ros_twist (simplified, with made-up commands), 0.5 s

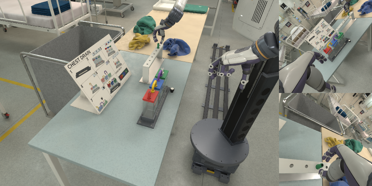R 425 -415 176, 0 0 -100, 47 -88 0, 30, tips 15 24 125, 24 69 126, 6 70 125, -10 40 66, -21 39 60. L 471 326 359, 0 0 -100, -56 83 0, 81, tips 15 2 125, 24 -95 125, 6 -95 126, -10 -40 66, -21 -38 59. Camera 902 742 724, -22 -74 -63, -96 28 0

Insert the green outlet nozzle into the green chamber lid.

right_twist: {linear: {x: 0.000, y: 0.000, z: -0.041}, angular: {x: 0.00, y: 0.00, z: 0.00}}
right_gripper: {position: 0.013}
right_thumb: {thumb_x: -0.002, thumb_y: 0.014, thumb_z: 0.000}
right_index: {index_x: 0.001, index_y: -0.019, index_z: 0.000}
right_middle: {middle_x: 0.000, middle_y: -0.016, middle_z: 0.000}
right_ring: {ring_x: 0.000, ring_y: 0.000, ring_z: 0.000}
right_little: {little_x: 0.000, little_y: 0.000, little_z: 0.000}
left_twist: {linear: {x: 0.000, y: 0.000, z: 0.000}, angular: {x: 0.00, y: 0.00, z: 0.00}}
left_gripper: {position: 0.081}
left_thumb: {thumb_x: 0.000, thumb_y: 0.000, thumb_z: 0.000}
left_index: {index_x: 0.000, index_y: 0.000, index_z: 0.000}
left_middle: {middle_x: 0.000, middle_y: 0.000, middle_z: 0.000}
left_ring: {ring_x: 0.000, ring_y: 0.000, ring_z: 0.000}
left_little: {little_x: 0.000, little_y: 0.000, little_z: 0.000}
